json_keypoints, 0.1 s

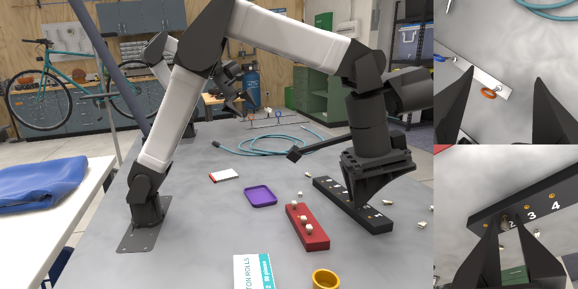R 477 -329 40, 24 -1 -97, 8 100 1, 24. L 318 302 95, 53 -22 -82, -81 -42 -41, 75. Camera 257 -786 326, -7 94 -32, 100 4 -9
{"right": {"points": [448.0, -328.3, 156.4, 474.8, -351.3, 39.5, 478.5, -306.9, 40.1]}, "left": {"points": [254.4, 328.5, 193.3, 279.4, 281.6, 75.6, 356.3, 321.7, 114.4]}}

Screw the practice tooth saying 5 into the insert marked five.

{"right": {"points": [448.4, -325.4, 156.4, 473.2, -349.5, 39.4, 480.6, -305.6, 40.4]}, "left": {"points": [254.4, 328.3, 193.3, 279.4, 281.5, 75.6, 356.4, 321.5, 114.4]}}
